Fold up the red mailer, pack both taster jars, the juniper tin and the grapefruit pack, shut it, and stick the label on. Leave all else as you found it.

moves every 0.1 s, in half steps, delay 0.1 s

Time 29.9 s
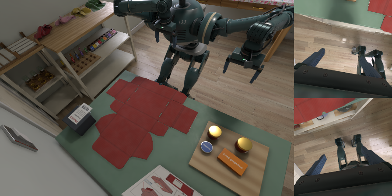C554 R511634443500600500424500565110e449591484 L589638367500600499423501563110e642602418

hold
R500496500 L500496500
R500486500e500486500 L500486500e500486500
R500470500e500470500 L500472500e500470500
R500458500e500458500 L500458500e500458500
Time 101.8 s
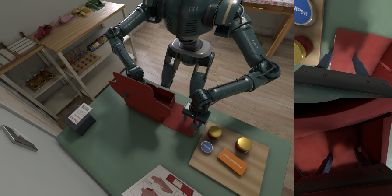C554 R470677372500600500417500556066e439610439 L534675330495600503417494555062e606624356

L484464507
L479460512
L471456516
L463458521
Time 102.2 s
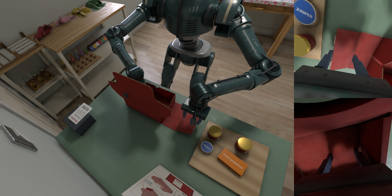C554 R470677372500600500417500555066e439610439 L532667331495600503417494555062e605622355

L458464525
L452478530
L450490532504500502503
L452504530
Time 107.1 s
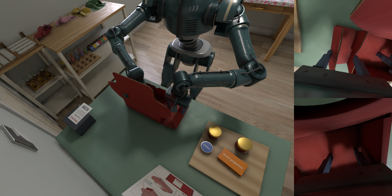C554 R470677371499600499417500555066e440610439 L514660343494600504417493555067e589621354

L438474535
L437486537
L440498534
L448506530
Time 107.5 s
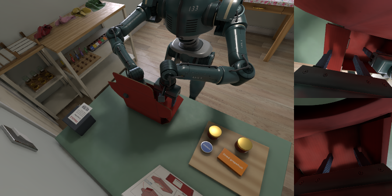C554 R470677371499600499417500555066e440610439 L503653350493600504417493555067e577619354

L467508516
L492506501
L524504476
L553498458502500500493e555492486
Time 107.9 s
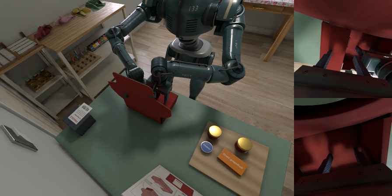C554 R470677371499600499417500555066e440610438 L495653356494600503417493555067e571619355

L574484444e573480483
L580470440500500500481e579462482
L578460440e573458487
L572458445502500500483
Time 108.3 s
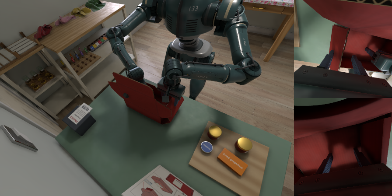C554 R470677371500600499417500555066e440610439 L508650347493600504417492555055e585615352

L568466449504500504500
L567482451509500509484
L565510451518500523500
L561540451525500534488
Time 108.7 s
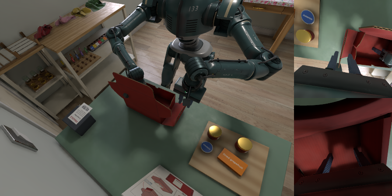C554 R470677371500600499417500555066e440610439 L525641336489599506418488555025e599610352

L549562460527500542500
L530574474529500542496
L498586494529500540500
L473590512525500536500
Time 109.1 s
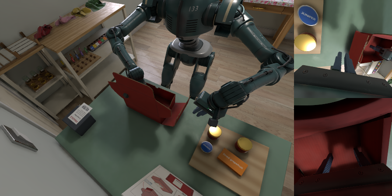C554 R470677371500600499417500555066e440610439 L535650329466591522424459551010e616618357

L475562512514498521500
hold
hold
hold
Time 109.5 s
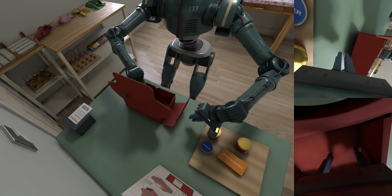C554 R470677371500600499417500555066e440610439 L533664330448578534435438544010e618625360

hold
hold
L496506496502502500500
L496508494
L495508492
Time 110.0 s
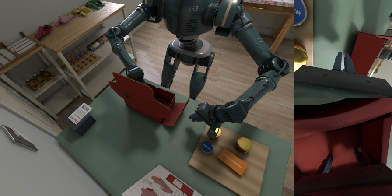C554 R470677371499600499417500555066e440610439 L533664330448579534435438544010e617625360

hold
L498504496
hold
L496504498502500502507
L477502508511500513500e498504502
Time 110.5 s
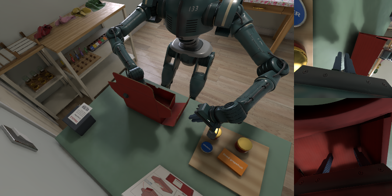C554 R470677371499600499417500555066e440610439 L532665330448578535435438544010e617625360

L457500521520500529519
L448492530520498531500
L448484530518498527517
L446478530511500517500
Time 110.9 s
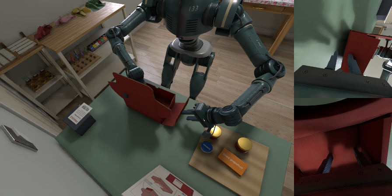C554 R470677371499600499417500555066e440610439 L524663335435563543448422535036e616629361

L446480530507500510505
L446482530
L448484530502500500500
L452490528500502496500
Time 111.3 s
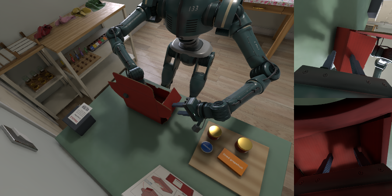C554 R470677371499600499417500555066e440610439 L515659342431557545453418532045e612631361

L459498521495502492500
L465502519491500485500
L471504516486500477504
L477508512480500467500
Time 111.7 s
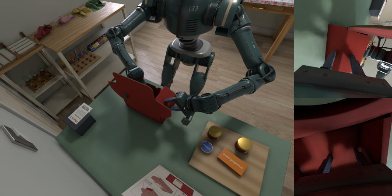C554 R470677371499600499417500555066e440610439 L505657348436564542447424536045e607631359

L482512505475500460506
L488518503471500456500
L492526501469500454500e442462480
L492534499465498456500e445468486
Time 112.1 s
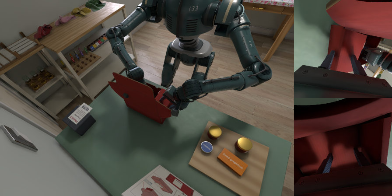C554 R470677371499600499417500555066e440610439 L502659350458587527428450549052e598624355

L494536494459496463500e449476492
L495536492456494473500e464486497
L497536490453494481495
L499536488453496493500
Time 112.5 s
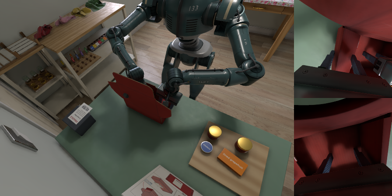C554 R470677371499600499417500555066e440610438 L502665350480598497418485555051e587619353

L499534488456498503494
L501530488465498509500
L501524490477500512492
L505514488489500509500
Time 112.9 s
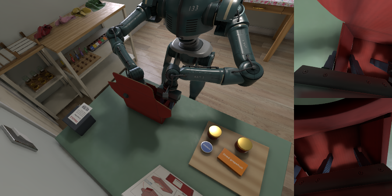C554 R470677371499600499417500555066e440610439 L502670348478592468417500556038e587621354

L505506488496500502490
L509502485500500498489
L509498485502500498490
L509496487502500500490
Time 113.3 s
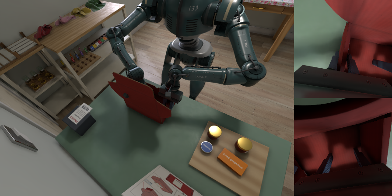C554 R470677371500600499417500555066e440610438 L503671347475590465417499556023e590621354

L507492487500500500490
L505494490500500498491
hold
L501504492500500498494
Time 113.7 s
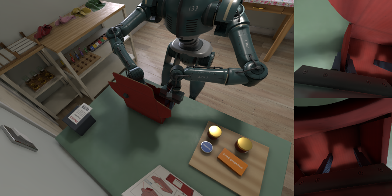C554 R470677371500600499417500555066e440610438 L504671346475590465417499556014e592621354

L501516492
L500530494
L500542494
L500552494504500498500
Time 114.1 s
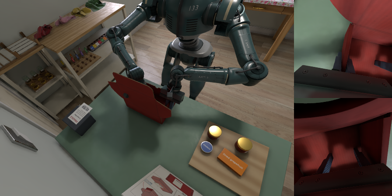C554 R470677371499600499417500555066e440610438 L505671346475590463417500556010e592622354

L500556496e500514504
L500552496
L500550496504502498503
L502546494499502492500
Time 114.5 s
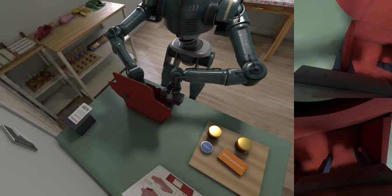C554 R470677371499600499417500555066e440610438 L505674346476590464417500555010e592622354

L507544491493502484505
L505542490491500487500
hold
L499542492494500498500
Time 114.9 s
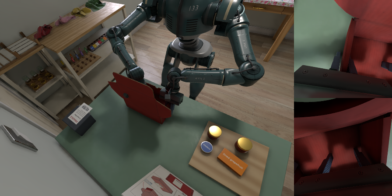C554 R470677371499600499417500555066e440610438 L506675346483591462417508556018e589622354

L499540492494500500504
L501526492
L501506492498500498505
L492484499512498499500
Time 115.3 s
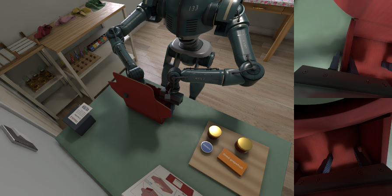C554 R470677371499600499417500555066e440610438 L506674346483591463418508556026e589622354

L480464507530498500509
L481452513547498485500
L489456513556498470500
L493472509542500475500
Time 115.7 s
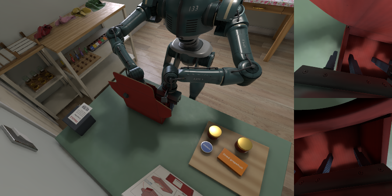C554 R470677371499600499417500555066e440610439 L504668348488598481417501556036e585619353

L496492504
L498502498
hold
R498536502 L498500496
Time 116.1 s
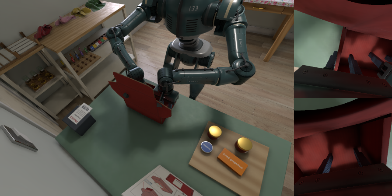C554 R470677371499600499417500555066e440610438 L503664349499600500417499556036e578617353

R498510502 L498472496
R498476502 L502440494500500500507e499464492
R498430502 L522424478498496500500
R500392502 L549426462494488502511
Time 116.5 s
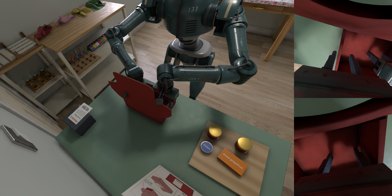C554 R469673371500600500417500556066e439609439 L504656348499600500417499556043e578613353

R497388510e485438511 L572452443492484505500
R488396525500500502500 L585482428490480505508
R476422554496500504500 L588498417488480505500
R466452583492500505497 L582502416488480505508
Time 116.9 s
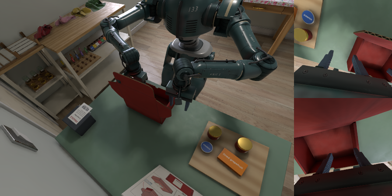C554 R468650375499600499417500556066e436597442 L519647335496600493410500544059e592608351

R459474599490500505500 L578504410490480503500
R456484606492500505500 L573504404490482503507e551492508
R458488605492500507500 L569508401490482505500e545490509
R458490605492500507500 L563516403490484505500
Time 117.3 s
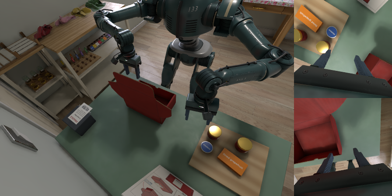C554 R461644393495600492417501556063e424594461 L534647318495599486406500533075e605607352

R456490608492500507500 L545538425492488503500
R456490606492500507497e481496628 L523556452494494500500
R461490593492500505500 L507544479
R470492578494500504500 L502520494
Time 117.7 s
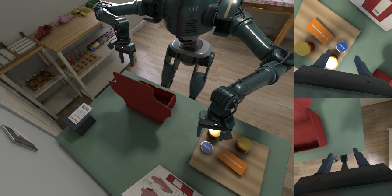C554 R451641418490598485417500556060e418594487 L544655301494598480403499525074e610609353

R481498547
hold
R498502500
hold
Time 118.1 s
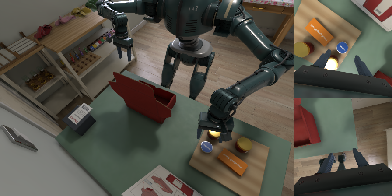C554 R448640426488598482417500556060e418594501 L544656301494598480403499525074e610609354

hold
hold
R500500500
hold
L500500500
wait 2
L500498500
L502496502
L502498504
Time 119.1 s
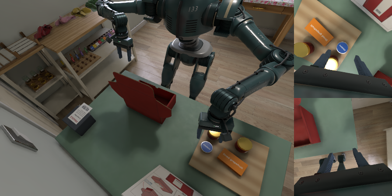C554 R448640426489598483417500556060e418594501 L544656301494598480403500525074e610609354

hold
hold
hold
L497528492500482500500
L497554486500466500500
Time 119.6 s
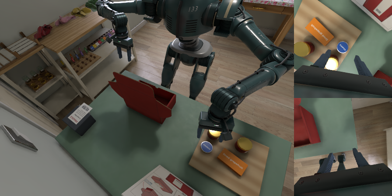C554 R448640426489598483417500556060e418594501 L544656302494598480403499525074e610609354

L499564486500472500500
L499558488500488500500
L499552488
L499546490
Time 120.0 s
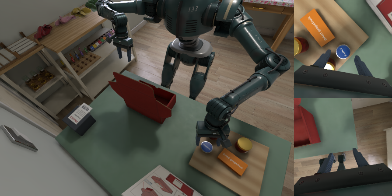C554 R448640426489598483417500556060e418594501 L544668299498598479400499507074e606614354

L500528494
hold
hold
hold
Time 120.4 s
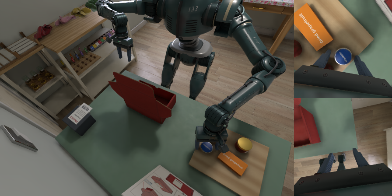C554 R448640426488598483417500556060e418594501 L544674297498598479400500508074e605616354

L500500500500500500473
hold
hold
hold
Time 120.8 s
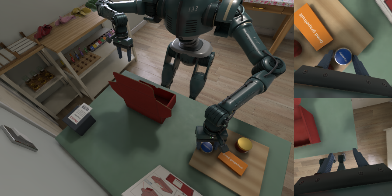C554 R448641426489598483417500556060e418594501 L544674297498598479400500508057e605616354

hold
hold
L500494500
L500466500500500500497
L498432502500500500497
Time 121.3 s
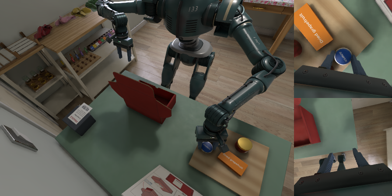C554 R448641426489598483417500556060e418594501 L544674297498598479400500508050e605616354

L491408515500502500497e506462494
L482406533500506500497e508462495
L467430563500514500497e506476498
L452462588500520500497e504492500
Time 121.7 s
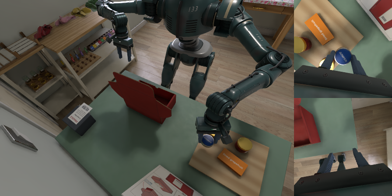C554 R448640426489598483417500556060e418594501 L542657301497598479400499510050e606610353

L445486602500522500497e494502498
R500500500 L444496604502522500497e484506497
L439502603502522500497e474508496
L435502601502522500497e464510495
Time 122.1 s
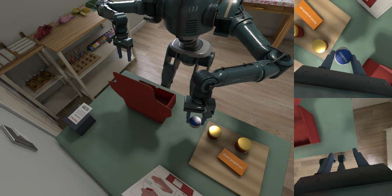C554 R448641426489598483417500556060e418594501 L531651321494598479403499525050e606609353

L431502599500520500497e449508494
L429502595500520500497e439506494
L427500594500518500497
L427500594502518500497
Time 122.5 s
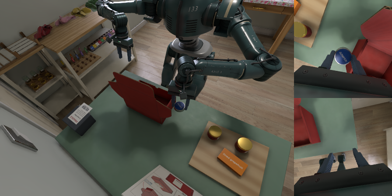C554 R448641426488598483417500556060e418594501 L519652339491598480407500537050e596611351

L425500592502518500497
L426500588502518500497
L434500581500516500497
L447500566500512500497
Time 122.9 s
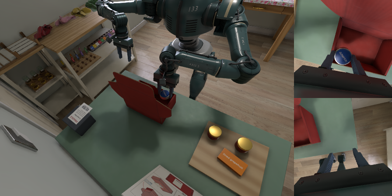C554 R448641426488598483417500556060e418594501 L503652359489598482413499550050e578613353

L469498538500508502497
L491500513500502502497
L500500500500500500497
L500500500500500500497
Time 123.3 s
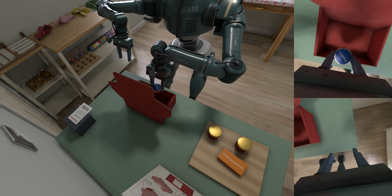C554 R448641426488598483417500556060e418594501 L493651371487598483417499556050e569613355

L498506498500500500497
L493542488e502512502
L488578479500500500497e502528506
L489592483500500500497e507538508
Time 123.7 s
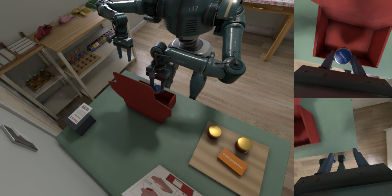C554 R448641426489598483417500556060e418594501 L493655370488598483417499556050e569614355

L496586494500500502497
L500570500500500502497
L500550500500500500512
L498524500
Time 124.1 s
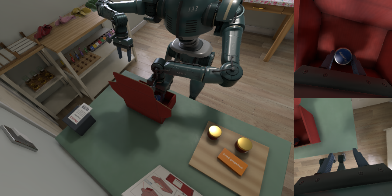C554 R448641426489598483417500556060e418594501 L491671368488598483417499556050e570622357

hold
L502500500
hold
hold
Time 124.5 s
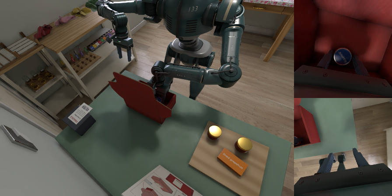C554 R448641426488598483417500556060e418594501 L491676368488598483417500556062e570624357

hold
L500464500
L502426500
L506396502
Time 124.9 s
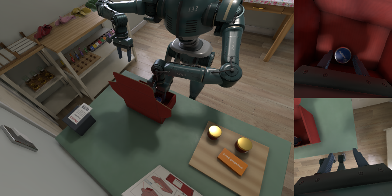C554 R448641426489598483417500556060e418594501 L491671368488598483417499556062e570623357

L518392501500500500503e503446486
L546414477e539456481
L576448448500500500504e577472480
L591478429e601484485
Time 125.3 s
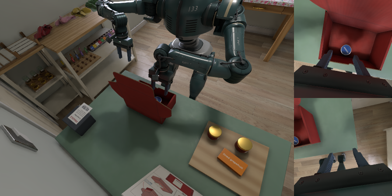C554 R447641426489598483417500556060e418594501 L496653366487598482417499556065e574613353

L595492423
L595500423
L595502423502500498505
L594500421
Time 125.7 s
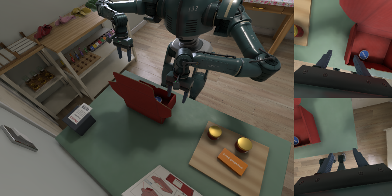C554 R448641426489598483417500556060e418594501 L518650348487598483417499556072e596611352

L594500421500500500500
L595500423
L594500421498500500505
L594504421e568480527
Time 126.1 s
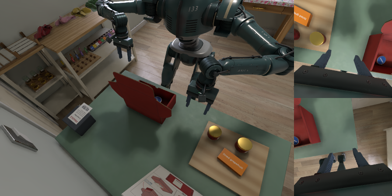C554 R448641426489598483417500556060e418594501 L539649332487598483417499556077e616609356

L589508423
L568524437500500500500
L541540455
L518530477
